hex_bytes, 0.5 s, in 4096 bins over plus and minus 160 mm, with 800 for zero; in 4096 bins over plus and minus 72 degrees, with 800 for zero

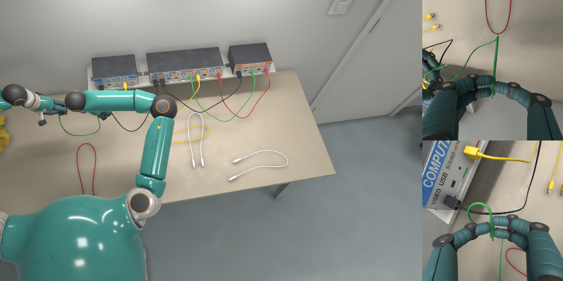R -337 1160 715, 14 88 46, 64 28 -72, 2, tips 0 -11 130, 12 7 131, -12 9 132. L -494 1141 672, 26 92 30, -95 30 -11, 1, tips 0 10 131, 12 -7 131, -12 -9 132. Base. Camera 1347, 9 89 45, 100 -10 0

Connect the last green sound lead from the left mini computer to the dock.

98F8A87EE7A783FBE3FFE80081A7DB8007E67E88007F27E886D7257BF80B85776DFFF800800800800800800800800800800800800
